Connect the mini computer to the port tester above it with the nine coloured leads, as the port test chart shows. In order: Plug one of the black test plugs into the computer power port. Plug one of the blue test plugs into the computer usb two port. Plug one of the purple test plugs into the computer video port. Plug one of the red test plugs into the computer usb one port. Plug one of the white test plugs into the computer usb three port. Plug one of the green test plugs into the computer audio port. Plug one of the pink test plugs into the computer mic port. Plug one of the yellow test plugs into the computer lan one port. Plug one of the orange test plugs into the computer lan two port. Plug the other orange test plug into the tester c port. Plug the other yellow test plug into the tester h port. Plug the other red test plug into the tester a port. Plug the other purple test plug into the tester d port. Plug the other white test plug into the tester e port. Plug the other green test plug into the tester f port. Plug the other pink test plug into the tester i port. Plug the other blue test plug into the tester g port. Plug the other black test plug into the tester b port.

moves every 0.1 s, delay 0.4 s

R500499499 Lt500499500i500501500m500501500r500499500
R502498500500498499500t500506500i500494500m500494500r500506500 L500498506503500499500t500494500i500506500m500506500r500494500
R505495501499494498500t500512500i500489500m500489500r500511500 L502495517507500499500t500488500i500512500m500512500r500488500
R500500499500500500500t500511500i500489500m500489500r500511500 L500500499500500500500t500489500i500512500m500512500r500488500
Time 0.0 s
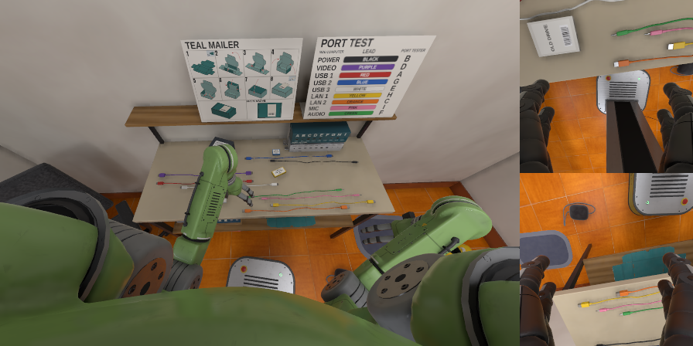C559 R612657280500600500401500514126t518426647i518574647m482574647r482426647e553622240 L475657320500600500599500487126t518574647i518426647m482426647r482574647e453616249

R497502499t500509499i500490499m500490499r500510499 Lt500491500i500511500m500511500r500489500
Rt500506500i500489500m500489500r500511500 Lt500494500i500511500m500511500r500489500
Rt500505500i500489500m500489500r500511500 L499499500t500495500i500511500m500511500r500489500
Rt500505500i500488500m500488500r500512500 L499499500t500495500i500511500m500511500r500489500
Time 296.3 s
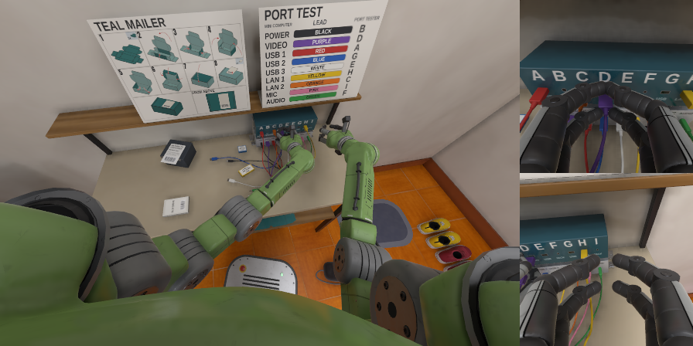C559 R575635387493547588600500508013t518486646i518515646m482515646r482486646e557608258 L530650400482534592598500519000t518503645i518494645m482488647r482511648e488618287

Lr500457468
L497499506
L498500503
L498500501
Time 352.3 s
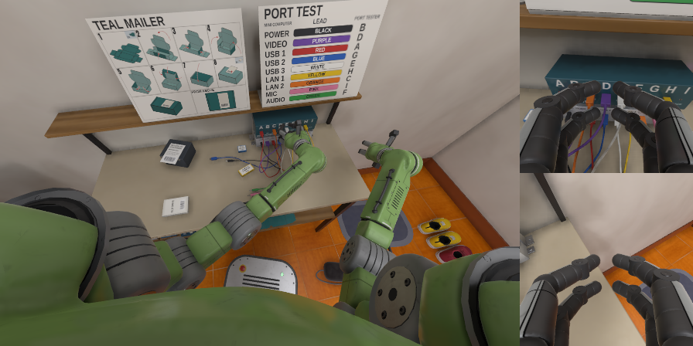C559 R618644372520562576595506470013t518486646i518515646m482515646r482486646e564614259 L529635390478536591597499524013t518515646i518486646m482485647r482514647e486616281

R454502509503481502500 L450500488499488499500
R453503506504481501500 L449500488499488499500
R453503503504481502500 L449499488499488500500
R454503501503481502500 L449499488499488500500
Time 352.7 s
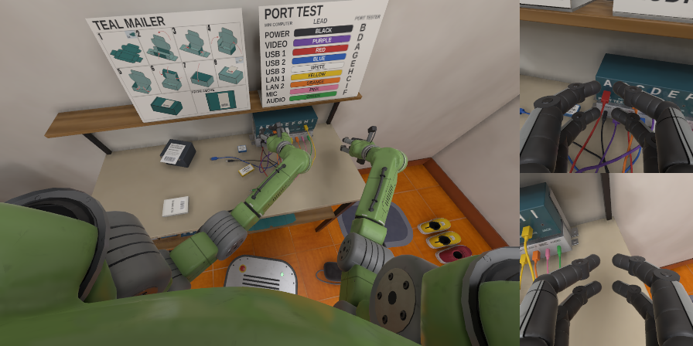C559 R598646380497559581600508498013t518486646i518515646m482515646r482486646e564615261 L508635384465538586592499539013t518515646i518486647m482485647r482514647e477618275

R455502499503481502500 L449500488498488499500
R455502496503481502500 L449500488498488499500
R456503493503480502500 L449499487499488499500
R457503491503481502500 L449500487499489500500
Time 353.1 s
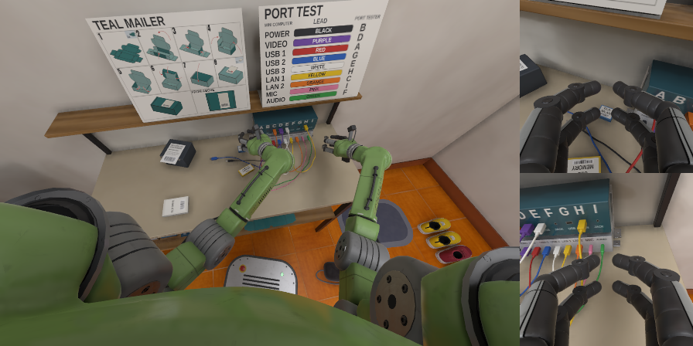C559 R578647383473554579596509526013t518486646i518515646m482515646r482486646e563617263 L486635379452540578585498553013t518515646i518486647m482485647r482514647e469620270

R457503489503481502500 L449500487499489500500
R459502487503481502500 L450500488499488499500
R461503485503481502500e499501505 L450500488499488499500e493496495
R462503483502481502500 L449499487499489500500
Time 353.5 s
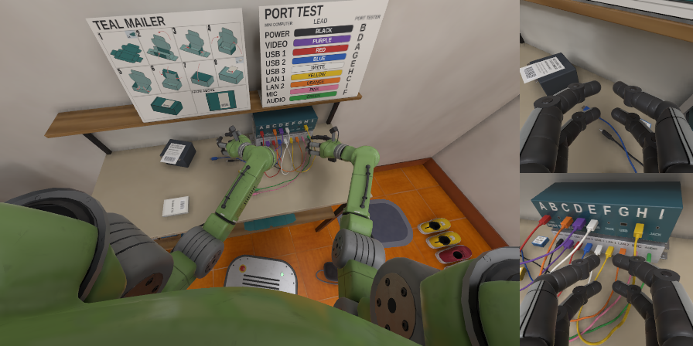C559 R558648382450550571585510552013t518486646i518515646m482515646r482486646e562618265 L464635374441543568575498566013t518515646i518486647m482485647r482514647e462620266

R463503481502480502500 L450499487499489500500
R465502479503480503500 L454500488499489500500
R467502477503481503500 L460500490499491500500
R469503476502481502500 L469500492499493500500
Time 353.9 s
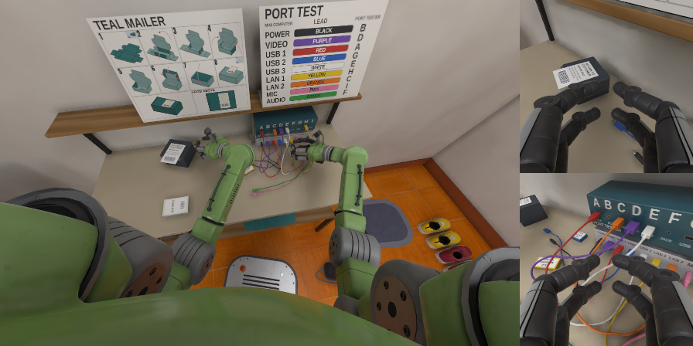C559 R541650377434546559569509572013t518486646i518515646m482515646r482486646e560619267 L445636369432545559565498576013t518515646i518486647m482485647r482514647e458620262

R471503475502481502500 L479499494499495500500
R473503474502481502500 L489499497
R476503473502481503500 L497499498500499500500
R478503471502481503500
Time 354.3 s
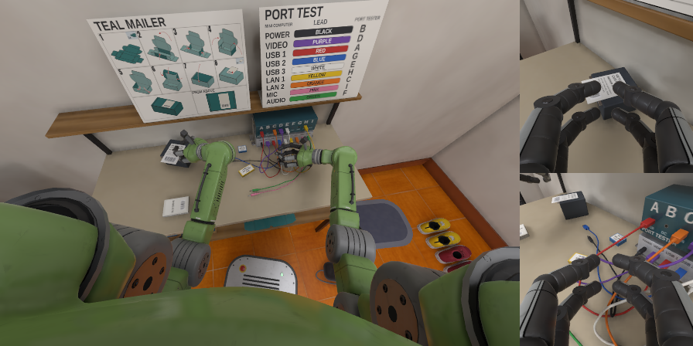C559 R523651367417541536543507590013t518486646i518515646m482515646r482486646e559620269 L422636364424546546551499586013t518515646i518486647m482485647r482514647e456620260

R480503471502481502500
R481504473502482502500
R484503476502484502500
R488502481501488502500
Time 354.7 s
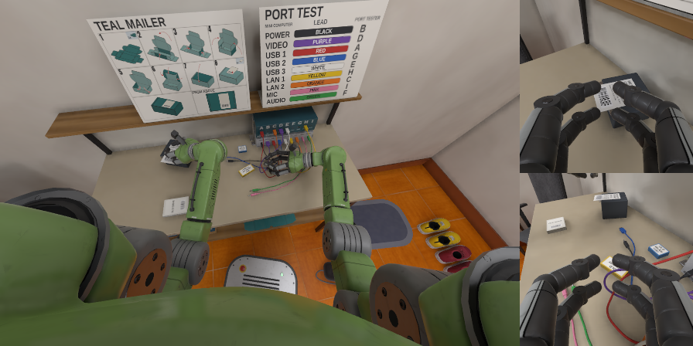C559 R511653355408538513516504599013t518486646i518515646m482515646r482486646e557619271 L416636362422547542547500588013t518515646i518486647m482485647r482514647e456620261

R492501486501491501500
R496500492
hold
hold
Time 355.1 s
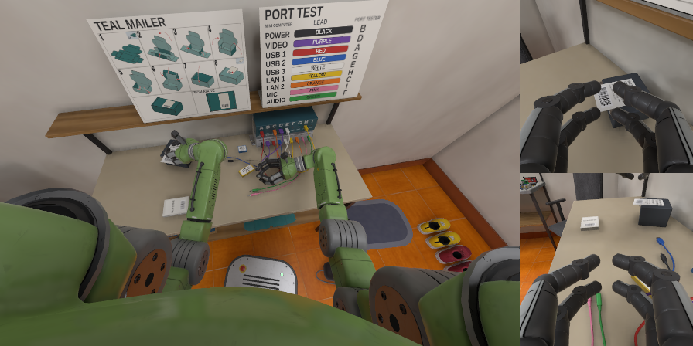C559 R502654343407535490490501599013t518486646i518515646m482515646r482486646e555619274 L416636362422547542547500588013t518515646i518486647m482485647r482514647e456620261

hold
hold
hold
R501500499
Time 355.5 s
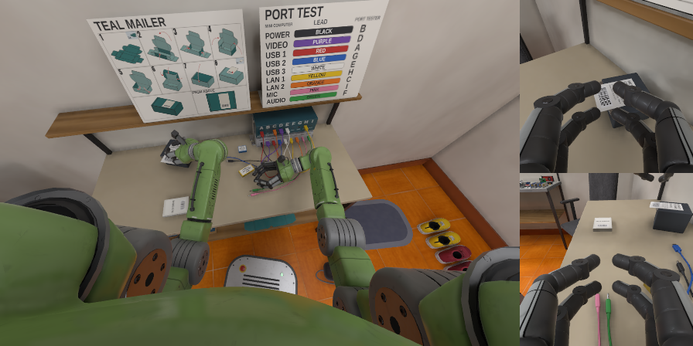C559 R500655339408534483482500598013t518486646i518515646m482515646r482486646e554619274 L416636362422547542547500588013t518515646i518486647m482485647r482514647e456620261

hold
L501499499
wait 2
R501508502501500496500t500496500i500503500m500504500r500496500
R501518505502500491500t500490500i500509500m500509500r500490500
R501525507502500488500t500490500i500510500m500510500r500490500
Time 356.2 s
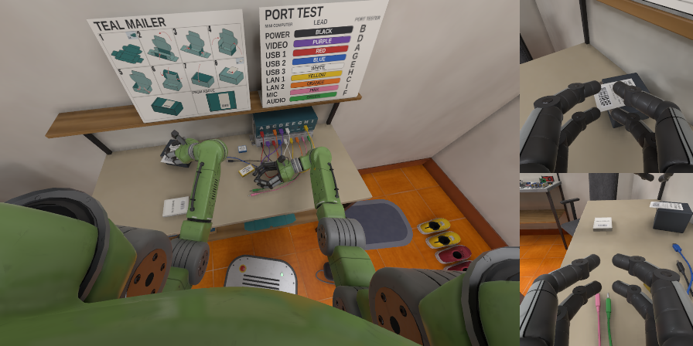C559 R500655339408534483482500598013t518486646i518515646m482515646r482486646e554619274 L417636362422547542547500588013t518515646i518486647m482485647r482514647e456620261

R501529509502500486500
R501528507502500488500
R501523504502500492500
R500518501
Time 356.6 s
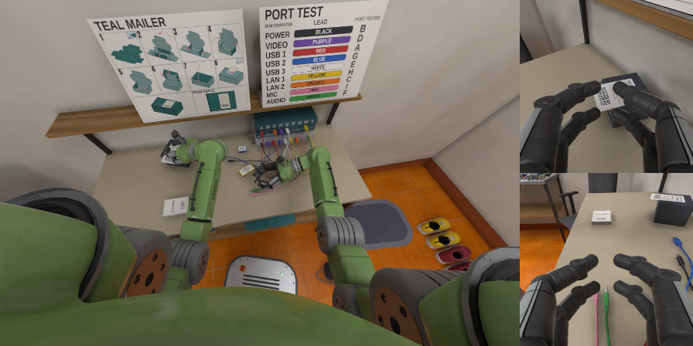C559 R501658341409538483482500598016t518484646i518516646m482516646r482484646e554619276 L417636362422547542547500588013t518515646i518486647m482485647r482514647e456620261

R500514499501501498500
R499509497
R498504495
R497501494
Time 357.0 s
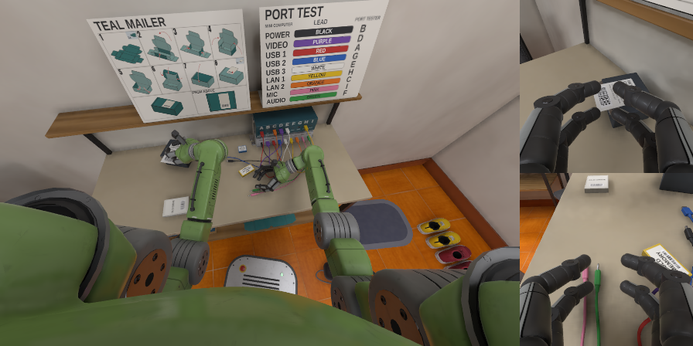C559 R501672344418554484481501598034t518475646i518525646m482525646r482475646e553620279 L417636362422547542547500588013t518515646i518486647m482485647r482514647e456620261

R495500493
R494500491
R494500490
R494500490r500498500
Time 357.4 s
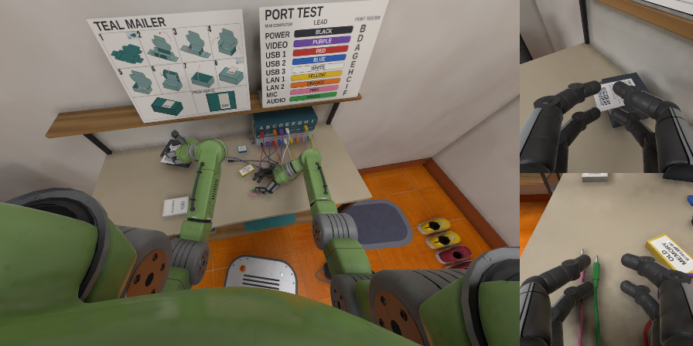C559 R501676343418556485482500598034t518475646i518525646m482525646r482476646e552622278 L417636362422547542547500588013t518515646i518486647m482485647r482514647e456620261

R494500490m500500501r500498501
R494499491500500501500
R496497493500500502500
R501493498499500505500m500499500
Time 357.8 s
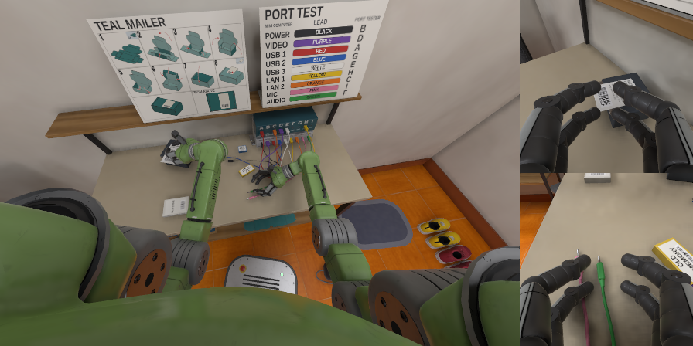C559 R498676340419556485482500598034t518475646i518525646m482525646r482476646e551623275 L417636362422547542547500588013t518515646i518486647m482485647r482514647e456620261

R506489502498500508500
R511489505498499511500r500501499
R514491507498499513500
R514494506498500511500
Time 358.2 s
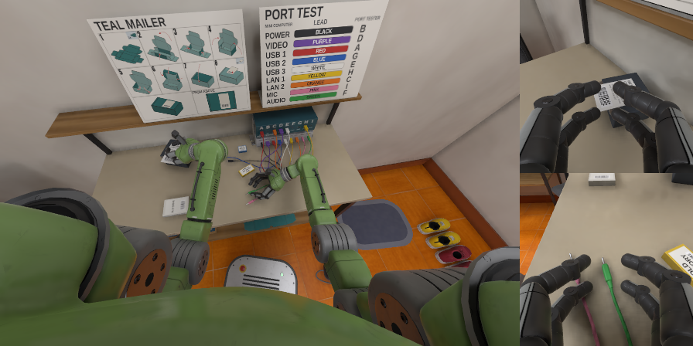C559 R496676337418555485482500598034t518475646i518525646m482526647r482474647e551623271 L417636362422547542547500588013t518515646i518486647m482485647r482514647e456620261

R510495504498500508500
R505497501
R501498499500500501500
R500499499
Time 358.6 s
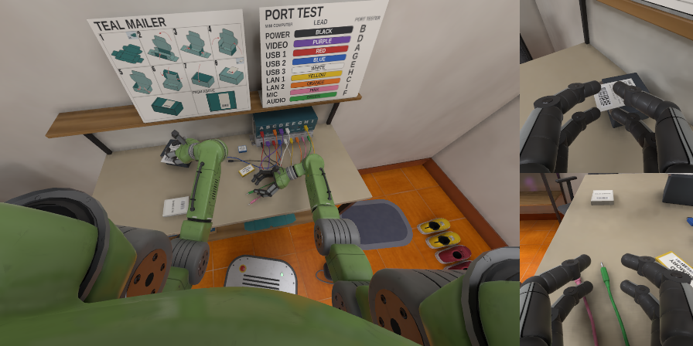C559 R500671339411541483481500598034t518475646i518525646m482525647r482475646e554622276 L417636362422547542547500588013t518515646i518486647m482485647r482514647e456620261

hold
R499500499t500503500i500498500m500496499r500502500
R496500499500496500500t500508500i500492500m500494499r500507500
R493500498500492500500t500510500i500490500r500510500
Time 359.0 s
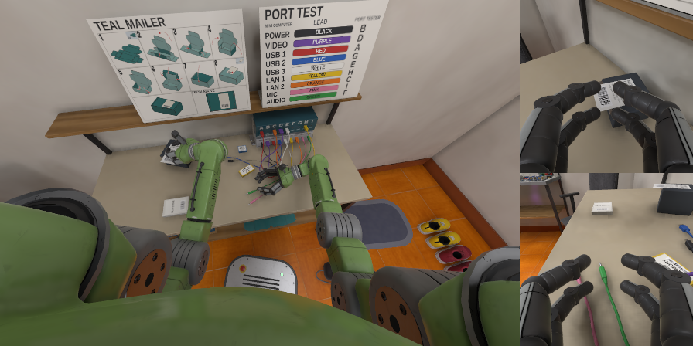C559 R503670340408534482481500598034t518475646i518525646m482525647r482475646e555622279 L417636362422547542547500588013t518515646i518486647m482485647r482514647e456620261

R491500498500489500500t500505500i500496500m500495500r500504500
R489501498500488500500t500503500i500496500m500496500r500504500
R491502498501490500500i500497500m500496500r500503500
R493504498501493500500t500502499i500497499m500498499
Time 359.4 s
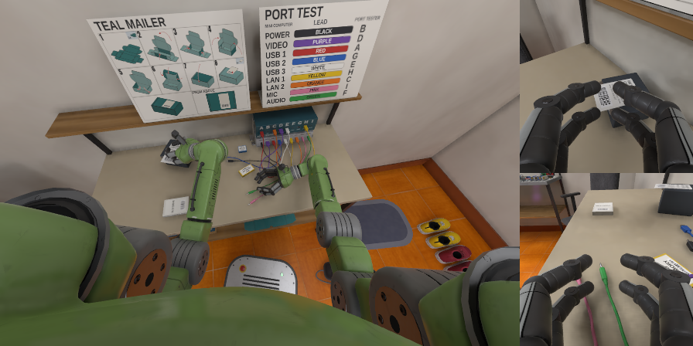C559 R502670340408534480479500598029t518478647i518523646m482522646r482477646e555621281 L417636362422547542547500588013t518515646i518486647m482485647r482514647e456620261

R496508498500496499500t500509497i500489496m500489496r500511496
R499512498500498499500t500501500i500499500m500499500r500501500
R500511498t500504499i500493498m500493498r500507498
R500507499t500496501i500504502m500503502r500495502
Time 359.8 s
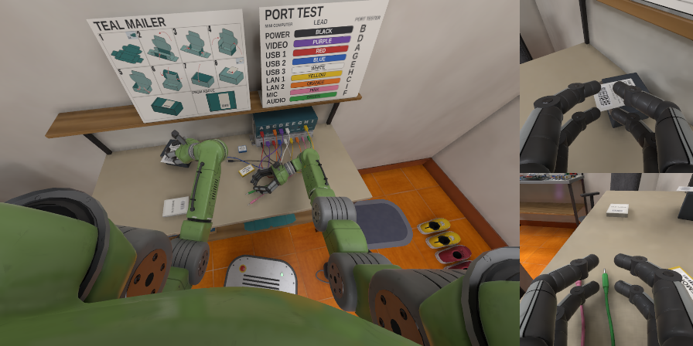C559 R498671339412534466464500593016t518485647i518516646m482517646r482484646e553617290 L417636362422547542547500588013t518515646i518486647m482485647r482514647e456620260

R498503498t500497501m500503502
R497501498i500505502r500495502
R498500498
R499500498
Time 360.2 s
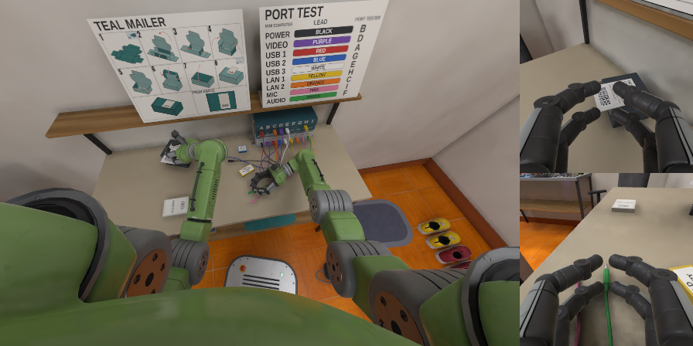C559 R497675339414534462459500591006t518489645i518511645m482512645r482489645e552617295 L417636362422547542547500588013t518515646i518486647m482485647r482514647e456620261

hold
hold
R500500497t500504500i500495500m500496500r500504500
hold
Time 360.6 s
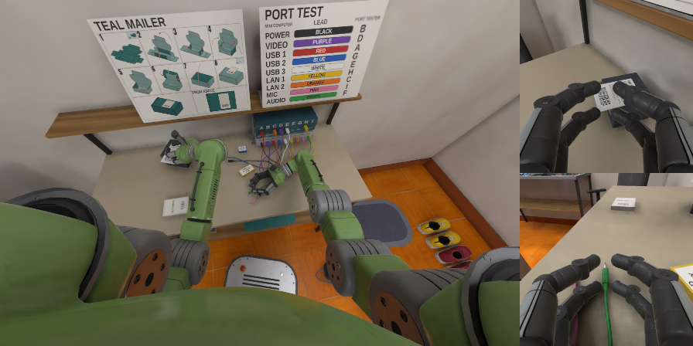C559 R496676339414534462460500591012t518486646i518514646m482513646r482486646e551617295 L417636362422547542547500588013t518515646i518486647m482485647r482514647e456620261

Rt500504500i500495500m500495500r500504500
Rt500504500i500495500m500495500r500505500
Rt500504500i500495500m500497500r500502500
Rt500504500i500495500m500500499r500499500
Rt500501500i500498499m500496499r500504499
